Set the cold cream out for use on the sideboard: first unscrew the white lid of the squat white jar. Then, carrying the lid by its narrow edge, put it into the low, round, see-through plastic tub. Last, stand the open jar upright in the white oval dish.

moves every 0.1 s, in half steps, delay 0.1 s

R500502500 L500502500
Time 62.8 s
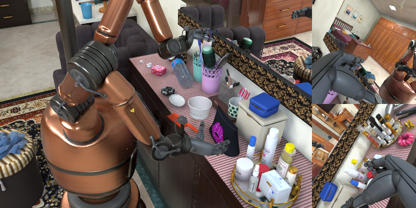C535 R547673449555504584575541449081t513490603i518589604m503590605r489590602e461600425 L556640570599507510510505401081t513510603i518411604m503411605r489410602e476586571

Lm500501500
Li498500500m500516499r500509501
Li496500500m500537488r500536496
Li496500500m501548468r502554473
Li497500500m502537463r502546457
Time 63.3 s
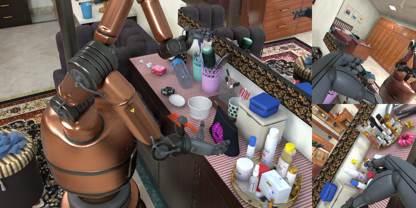C535 R547673449555505584575542449081t513490603i518589604m503590605r489590602e461600425 L556640570599507510510505401074t513510603i515411604m503436600r489432602e477586571

Lm502518471r502523461
Lr501505479
Lm500502494r500501493
Rt500501500i500499500m500499500r500499500 Lt500499500i500501500m500500496r500499495
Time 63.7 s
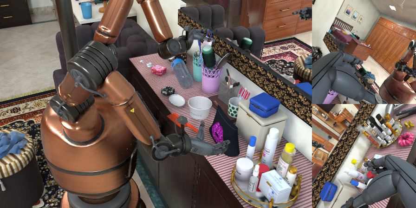C535 R547673449555505584575541449081t513490603i518589604m503590605r489590602e461600425 L556640570599507510510505401060t513510603i513411604m505464566r491467560e477586571

R498506502t500504501i500498501r500495500 L499506496t500496501i500504501
R494514501498500498500t500517504i500491503m500494501 L499512485500502502500t500495501i500506501
R487528502497500495500t500509502i500494501m500498500 L499524467499504506500t500493502i500507502
R479544504495500493500t500519502i500489502m500495500 L501536447498506510500t500489502i500510502m500500498r500500498
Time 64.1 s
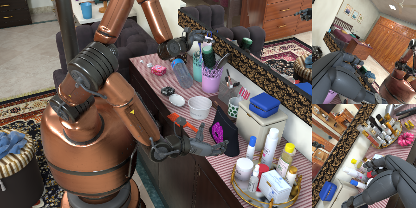C535 R546675449555505584576540448075t512498605i518584606m503587606r490585602e461600425 L556642567599508509509505400054t513507604i513416605m505463563r491466556e477586571

R473556505496502491500t500494498i500503499m500501499 L500548429498506512500t500498500i499500500m499500500r501500500
R470566506494502489500t500502500i500499500m500498500 L501556416497508514500m500500501
R468570506495500487500t500488498i500506499m500500499 L501560413499510516500m500500501r500500501
R466570505493500486500t500493499m500499500 L503560413499510516500
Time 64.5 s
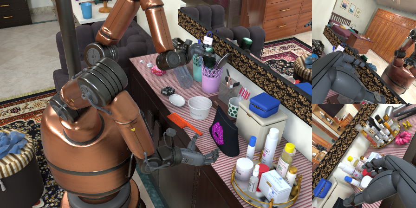C535 R540687450556504583578532446069t512501606i518581606m503585605r490585602e467608420 L556652552598517504503504400049t513502605i512418606m505464562r492466555e485589562

R466570507493500486500 L503562413497508516500
R466572507494500489500t500497499 L503562413497508516500
R466572505494500489500 L503562413497510516500
R466570505493500486500 L505562415497510516500
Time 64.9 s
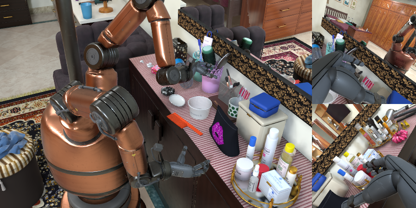C535 R533702451556503583581522445077t512495605i518585606m503584605r489585602e473624413 L557665533596529497496502400051t513504604i512417605m505463563r492466556e493595550

R468570508493500486500 L507562416499510516500
R468570508494500489500e511578484 L507562414499508514500
R466572505494502489500e509580487 L509562414499508514500
R466572505492502488500 L511562416501506515500
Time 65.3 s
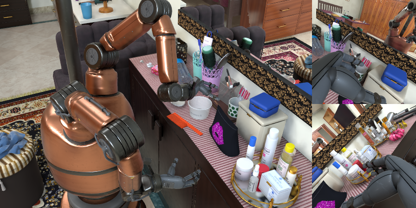C535 R525717453556501583582512444078t512494604i518585606m503584605r489585602e477643408 L558679514592539491490500401051t513504604i512417605m505463563r492466556e499604537

R468566506494500489500 L511562416503506515500
R472558507494500489500 L511564415503506515500
R479546504496500491500 L513564415501506515500
R487532503497500495500 L515564417501506515500
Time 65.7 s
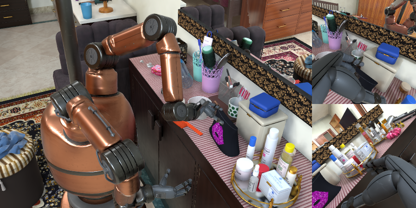C535 R519730454557500582582502443078t512494604i518585606m503584605r489585602e476661406 L561692495586549488486501401051t513504604i512417605m505463563r492466556e503616524

R493518503 L520564422501508515500
L525568428501508516500
L529566438501506515500
L534560452502506513500
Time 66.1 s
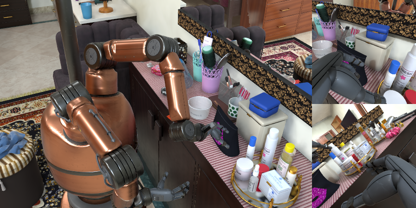C535 R518733454557500582582500443078t512494604i518585606m503584605r489585602e476667406 L565707479579559485482500402051t513504604i512417605m505463563r492466556e505631514

L531546469502504509500
L522532484501502504500
L511518494500502502500
hold
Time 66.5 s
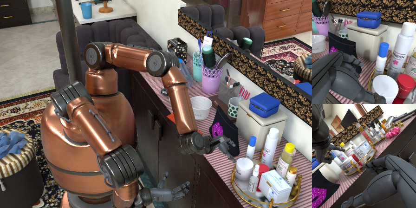C535 R518733454557500582582500443078t512494604i518585606m503584605r489585602e476667406 L571715472575564485480500402051t513504604i512417605m505463563r492466556e506644509

L502502500
hold
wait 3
R498504500
hold
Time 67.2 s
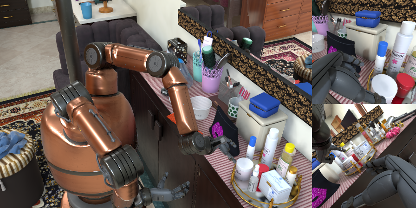C535 R518733454557500582582500443078t512494604i518585606m503584605r489585602e476667406 L571716472575564484479500402051t513504604i512417605m505463563r492466556e506644509

hold
L500504500
L509512498
L517524497
L529540496
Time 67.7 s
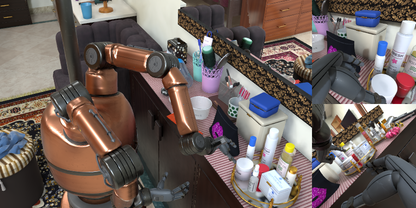C535 R518733454557500582582500443078t512494604i518585606m503584605r489585602e476667406 L572717472575564484479500402051t513504604i512417605m505463563r492466556e506645509

L538550493
L538546491
L530536494t499494500i500506500
R500502500 L517524495t500495501i501505501
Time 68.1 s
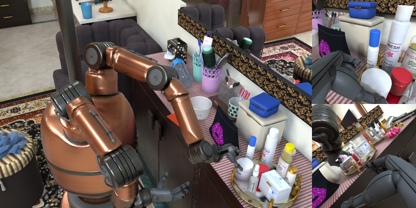C535 R518733454557500582582500443078t512494604i518585606m503584605r489585602e476667406 L580726471575564484480500402051t513504604i512417605m505463563r492466556e505658506

L509514498t500484501i501516502m500500498r500500498
L504508499t500496500i500504500m500500499r500501500
Lt500499499i500500499m500500501r500500501
Lt500491500i500507500m500500501r501500500
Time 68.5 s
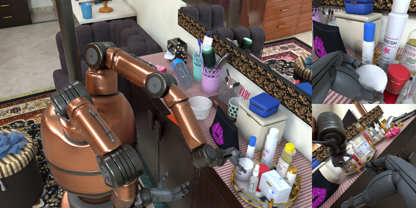C535 R518733454557500582582500443078t512494604i518585606m503584605r489585602e476667406 L582729470575564484479500402039t513496605i513426607m505463561r492466555e504664506

Lt501475498i501524499m500500498r500500498
L500502500t502463494i503536494
R503500505 L500494500m500500497r500500497
R508498510 L500482500t503462491i504536491m500500497
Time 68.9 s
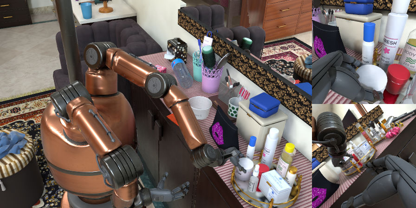C535 R518733454557500582582500443078t512494604i518585606m503584605r489585602e476667406 L582729470575564484479500402037t513495605i512427606m505463560r492466554e504664506

R515492517 L502460500500504500500r500500498
R521488527 L500444500500508500500m500500497r500500498
R526486534 L497436504500514500500r500500498
R529486537 L494438511500522500500
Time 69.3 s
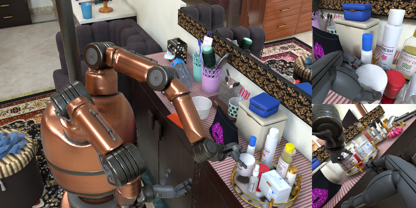C535 R521731458557500582582500443078t512494604i518585606m503584605r489585602e478666407 L582721470574564482476500403036t511494605i515427606m505463557r492466551e506655508

R531484537 L487452522500532500500t505463492m500500498r500500498
R531484539 L477470534500536500500t505465492i500535492m500500498r500500498
R531484539 L465486544500538500500t506466493i500533493r500499498
R531484539e526482522 L459496551500538500500t506467494i501532494m500499498
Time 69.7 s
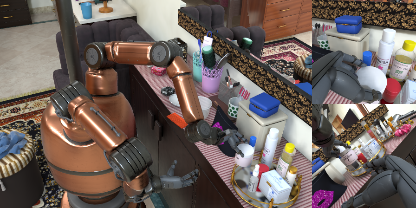C535 R527728466557500582582500443078t512494604i518585606m503584605r489585602e482664410 L579710474569564466456500410036t511494605i515427606m505463554r492466549e509635517

R531484539 L456502554500538500500t504468494i503530494
R531484539 L456502556500538502500t503467493i503531494r500499499
R531484537 L456502554502540502500t502466493i503532494
R531484537 L456502554502540500500
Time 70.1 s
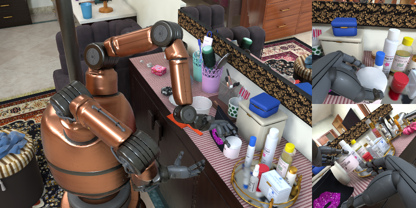C535 R534724474557500582582500443078t512494604i518585606m503584605r489585602e487662415 L570709485557564448432500426037t515494605i512427606m505462552r492465548e510622531

R531484537 L458500555500540500500t501467494i503531494r499499499
R531484537 L461500551500538500500
R528486534 L464500546500534500500
R523488529 L467500540500530500500
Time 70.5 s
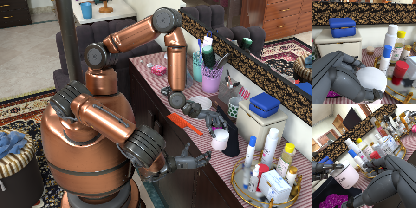C535 R541720482557500582582500443078t512494604i518585606m503584605r489585602e491660419 L560709496539564434414500449037t514494605i512427606m505462552r491464547e511616546

R516492520 L476500530500522500500
R510496512 L484500517500514500500t501468494
L493502507
L498502502500502500500
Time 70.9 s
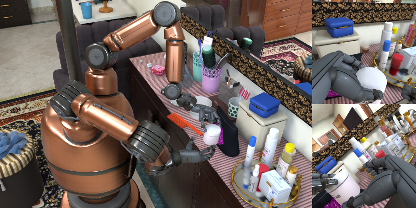C535 R545717487557500582582500443078t512494604i518585606m503584605r489585602e494659422 L555709502527564428407500464037t514494605i511427606m505462552r491464546e511614557

hold
hold
hold
R504504509
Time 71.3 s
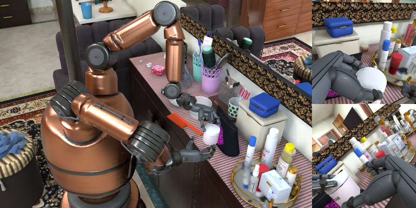C535 R545717487557500582582500443078t512494604i518585606m503584605r489585602e494659422 L554709502527564428406500465037t513494605i511427606m505462552r491464546e511614557

R512508519
R522512531501500504500
R530514541503500507500 Lt500468494
R533512548503500507500
